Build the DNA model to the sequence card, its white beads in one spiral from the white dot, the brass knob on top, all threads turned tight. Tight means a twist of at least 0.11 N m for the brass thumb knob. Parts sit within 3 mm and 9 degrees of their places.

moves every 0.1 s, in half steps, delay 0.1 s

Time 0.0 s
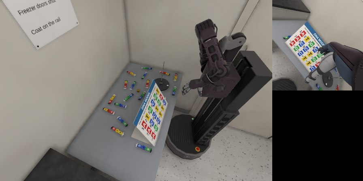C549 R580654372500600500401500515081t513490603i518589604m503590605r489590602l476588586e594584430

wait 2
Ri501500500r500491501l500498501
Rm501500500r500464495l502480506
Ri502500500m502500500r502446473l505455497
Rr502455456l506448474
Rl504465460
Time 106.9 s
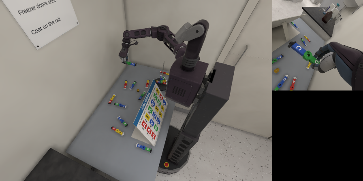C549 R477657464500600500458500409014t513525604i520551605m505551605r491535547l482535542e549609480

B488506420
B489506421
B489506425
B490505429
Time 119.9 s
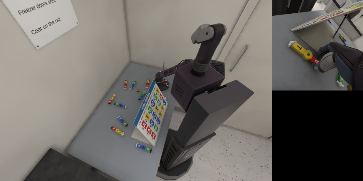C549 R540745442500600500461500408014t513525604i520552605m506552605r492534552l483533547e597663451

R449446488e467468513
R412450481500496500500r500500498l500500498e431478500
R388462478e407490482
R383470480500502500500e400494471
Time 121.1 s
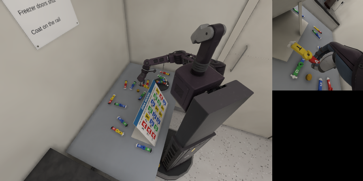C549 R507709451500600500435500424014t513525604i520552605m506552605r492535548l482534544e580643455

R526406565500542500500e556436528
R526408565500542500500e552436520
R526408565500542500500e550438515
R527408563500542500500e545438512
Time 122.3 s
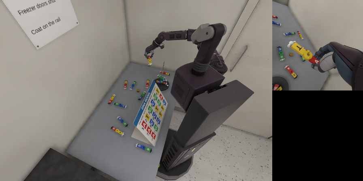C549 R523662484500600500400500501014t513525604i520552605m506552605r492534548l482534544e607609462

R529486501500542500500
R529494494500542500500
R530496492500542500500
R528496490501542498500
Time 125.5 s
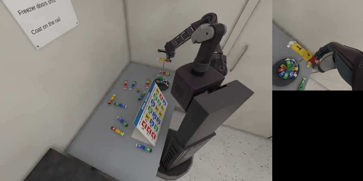C549 R563667478500600500539500592014t513525604i520552605m506552605r492535548l482534544e609584453

R501504498500498500500
R501508496
R499508496
R499512497
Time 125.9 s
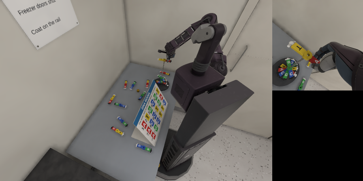C549 R563669478500600500538500592014t513525604i520552605m506552605r492535548l482534544e609585454

R497516497
R499518497
R499518497
R499518497
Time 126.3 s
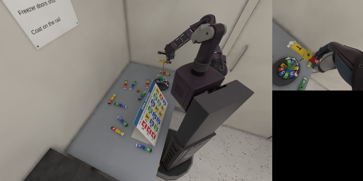C549 R563672478500600500538500592014t513525604i520552605m506552605r492535548l482534544e608587455

R499518497t503519494i498490496r500501499l500501499
R499512497
R499504497
hold
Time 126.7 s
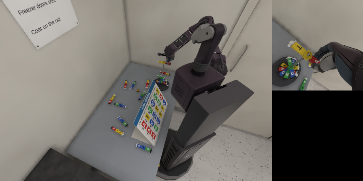C549 R563675478500600500538500592014t514525605i520551605m506551605r492535547l482535543e607589456

hold
R499514497
R496534499500498500500
R496558499e481536515
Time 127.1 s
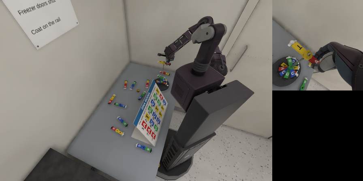C549 R563677478500600500538500592014t514525605i520551605m506551605r492535547l482535543e607590456

R499576497e476548518
R499586497e473558519
R499588497e476564518
R499588497t501520493m499492496r499501500e485570516
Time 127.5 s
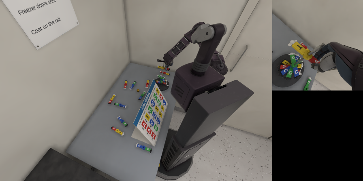C549 R563695478500600500538500593014t514525605i520551605m506551605r492535547l482535543e601603460

R499588497e493584515
R499588497e495586511
R499584497e502582507
R499568497
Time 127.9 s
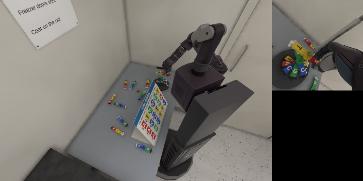C549 R563710478500600500538500593014t513525605i520551605m506551605r491536547l482535543e599615462

R499548497e506552500
R499528497
R499518496
R499510497
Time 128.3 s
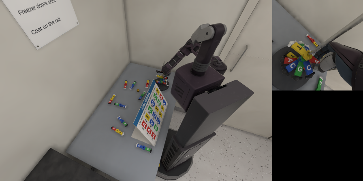C549 R563720478500600500538500593014t513525605i520551605m506551605r491536547l482535543e599627462

hold
hold
hold
Rt501510497i499495498m499496498
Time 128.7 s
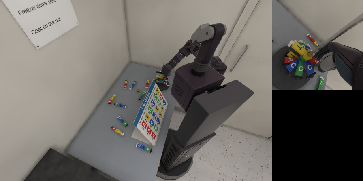C549 R563720478500600500538500593014t513525605i520551605m506551605r491536547l482535543e599628462

Rt499500500i500499500m500499500
Rt500498500i500502500m500502500
Rt500496500i500504500m501504500
Rt500493500i500508500m500509500r500500501l500500501
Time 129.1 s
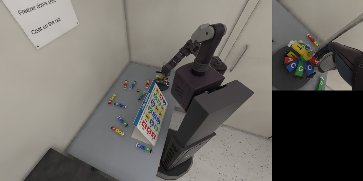C549 R563720478500600500538500593018t513523605i520553605m506553605r491536547l482535543e599628462

Ri500508500r501497503l501498502
Rt500497500i500505500r500499504l501498504
Rr500499503l500499503
Rr500500506l500500502
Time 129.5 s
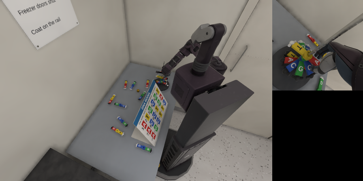C549 R563720478500600500538500593031t513517605i520561605m506561605r492534550l482533545e599627462

Rt500501500l500501503
R501486498
R501464496l500500501
R516442490l500500501
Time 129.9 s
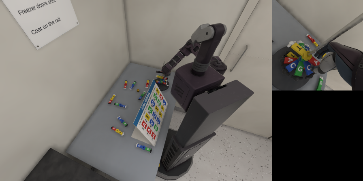C549 R563719478500600500537500593031t513518605i520561605m506561605r492534555l482534549e600627462

R541430481
R567426481e576436496
R583434494e587436489
R588440513500500500500e594440481
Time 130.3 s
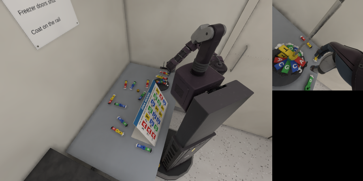C549 R572705476500600500537500593030t513518605i520560605m506561605r492534555l482534549e610617462

R586446535e607460472
R575454542e606480468
R561464540e589496469
R540474527e560500477
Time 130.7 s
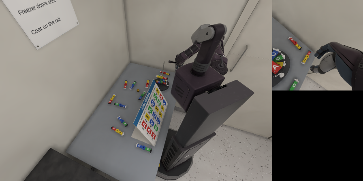C549 R589695482499600500537500593030t513518605i520560605m506561605r492534555l482534549e630609458

hold
R501496503
hold
R498500499500500500500
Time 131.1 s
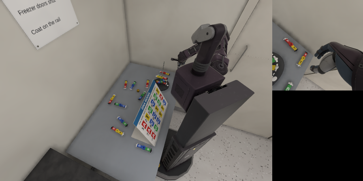C549 R592693485500600500537500593030t513518605i520560605m506561605r492534555l482534549e637609455

hold
B501499500
B507493499
B516484497
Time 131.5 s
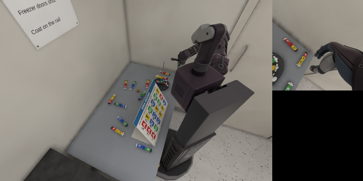C549 R593693486500600500537500593030t513518605i520560605m506561605r492534555l482534549e638609456

B523477496
B522478496
B514487498
hold
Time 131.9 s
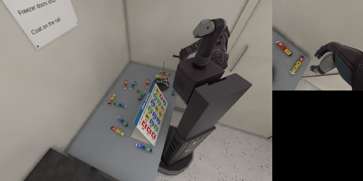C549 R599694498499600499538501592030t513518605i520561605m506561605r492534555l482534549e643609465

hold
hold
hold
hold
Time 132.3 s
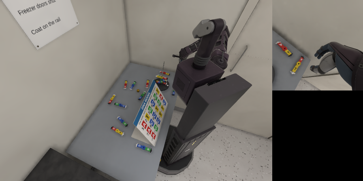C549 R598693496500600500538500592030t513518605i520560605m506561605r492534555l482534549e643609466

hold
hold
hold
hold
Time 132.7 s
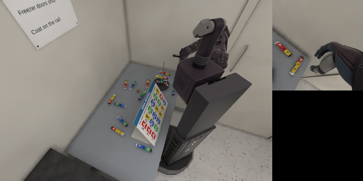C549 R598693497500600500538500592030t513518605i520560605m506561605r492534555l482534549e643609466

hold
R488514511500502500500
R476530524500504500500e472530517
R463550541500508500500e455550524
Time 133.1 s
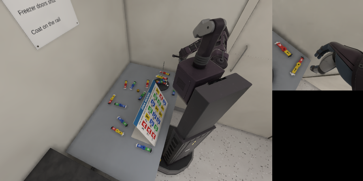C549 R596696499500600500539500592030t513518605i520560605m506561605r492534555l482534549e640611468

R458562550500510500500e442554527
R454568557500510500500
R452568557502510501500
R452572555502510501500e431574513
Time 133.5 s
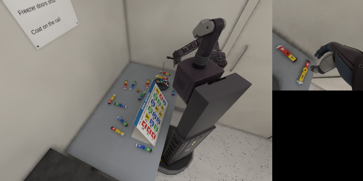C549 R589707509500600499545501589030t513518605i520560605m506561605r492534555l482534549e631619472

R455574551502510501500e434578505
R462580545502508501500e443588495
R468582536502508501500
R481576521
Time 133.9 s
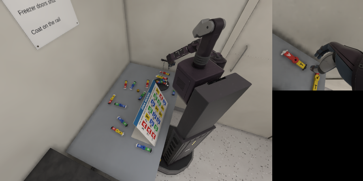C549 R581723519500600499550501586030t513518605i520560605m506561605r492534555l482534549e617634473

R493558508
R500532500
R501512498
R499500498
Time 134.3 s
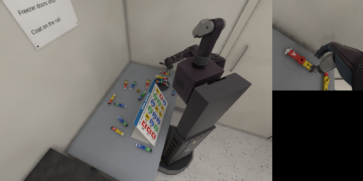C549 R579733521500600499552501586030t513518605i520560605m506561605r492534555l482534549e610645471

hold
hold
R499520498
R501542498
R499552496
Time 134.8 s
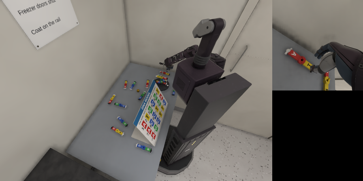C549 R579736521500600500552501586030t513518605i520560605m506561605r492534555l482534549e608649470

R501546498
R499534498
R499524498
hold
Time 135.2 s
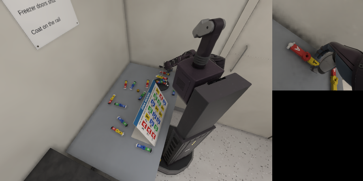C549 R579744521500600499552501586030t513518605i520560605m506561605r492534555l482534549e605654467

hold
hold
Rt500506500i500496500m500495500l501499501
hold
Rt500506500i500496500m500495500
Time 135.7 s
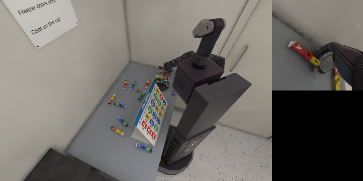C549 R579745521500600500552500586029t513519605i520560605m506560605r492534555l482534549e604656466

Rt500505500i500496500m500495500
Rt500505500i500496500m500495500
Rt500505500i500496500m500495500
Rt499500499i500496500m500500499
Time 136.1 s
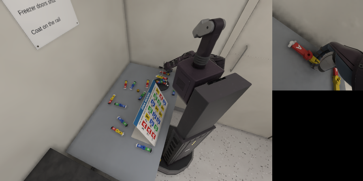C549 R579745521500600500552500586017t513525605i520555605m506554606r492534555l482533550e604655466

R501500498t500507498i500499500m499497499
Rt501514495i499496498m499494497r500500498l500500498
Rt502522492i499493497m499490496
R499498498i499491497m500490496r500500497
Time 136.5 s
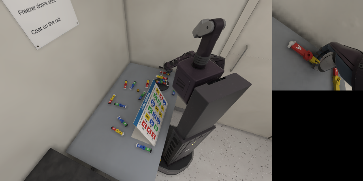C549 R579745521500600500552500586015t513526604i520554605m505554605r492534555l482533549e604656466

R499496498t502519493l501500498
R499482498r500500498
R499460498r500500498l501500498e516464517
R500432500502498499500r500500498l500500498e530440526
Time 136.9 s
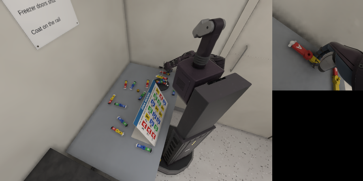C549 R579744521500600500552500586014t513527604i520554605m506554605r492534552l483533547e605655467

R499404498501494498500e541422529
R501388498500488500500m499489496r500500498l500500498e553414526
R501380498500482500500
R499380496500478500500
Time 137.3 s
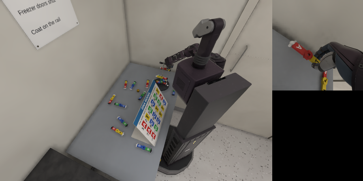C549 R579727521500600501548499588014t513527604i520553605m506553605r492534550l482533545e613640472

R497378491498476499500r500501498l500501499
R493382481498474499500e550418500
R486386469498472499500e546420493
R480392454499470498500e541426489
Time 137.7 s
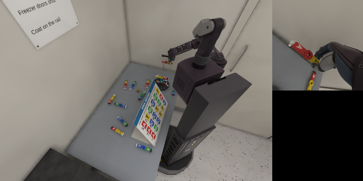C549 R579704519499600501534499594014t513527604i520553605m506553606r492534548l482534544e624624473

R475396443498468499500
R471402431500468500500r499501499l500501499
R468410424500468500500
R466416419499468498500
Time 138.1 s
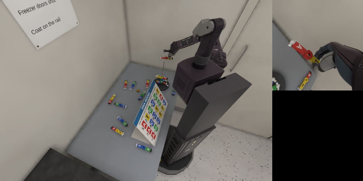C549 R574683509499600501513499599014t513527604i520553605m506553606r492535548l482534543e632611471

R464420416499468498500e506446485
R462426411498466499500e495430482
R459432406498464499500e493432481
R467464421498472499500e490462491
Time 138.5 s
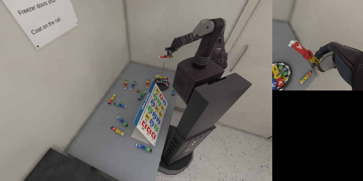C549 R568668493500600501491499600014t513527604i520553605m506553606r491535547l482535543e634600468

R479508452498482499500e489498503
R491534481
hold
hold
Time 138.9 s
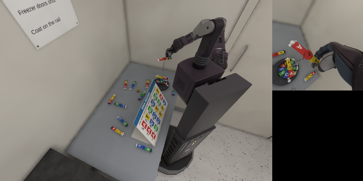C549 R563666482500600500478500597014t513527604i520553605m506553606r491535547l482535543e631597467

R497498497
hold
hold
hold
